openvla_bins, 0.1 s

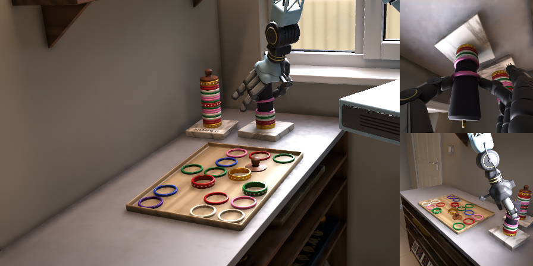R 229 -127 1933, -11 67 73, -93 18 -31, 52, tips 0 -39 162, 30 95 176, 0 36 167, -30 102 174. Camera 671, -8 -94 -33

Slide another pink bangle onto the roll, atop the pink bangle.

128 134 130 137 126 132 62 128 128 128 128 128 128 128 128 128 128 128 128
